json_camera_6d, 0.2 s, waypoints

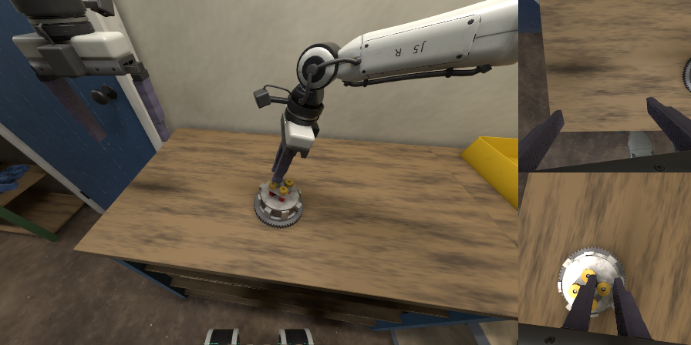R 48 2 463, -20 67 71, 5 -72 69, 26. L -270 -81 364, 0 70 72, 100 0 0, 128. Base. Head 0 46. Camera 456, 0 -70 -72
{"right": {"position": [0.048, 0.002, 0.463], "rotation": [-0.980, -0.169, -0.110, 0.046, -0.720, 0.692], "gripper": 0.026}, "left": {"position": [-0.270, -0.081, 0.364], "rotation": [-0.001, -0.717, 0.698, 1.000, -0.002, 0.000], "gripper": 0.128}, "base": [0.000, 0.000, 0.000], "head": [-0.001, 0.799]}

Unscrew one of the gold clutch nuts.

{"right": {"position": [0.048, 0.004, 0.462], "rotation": [-0.940, 0.058, -0.336, -0.282, -0.687, 0.669], "gripper": 0.000}, "left": {"position": [-0.270, -0.081, 0.364], "rotation": [-0.002, -0.717, 0.697, 1.000, -0.001, 0.001], "gripper": 0.128}, "base": [0.000, 0.000, 0.000], "head": [-0.001, 0.796]}
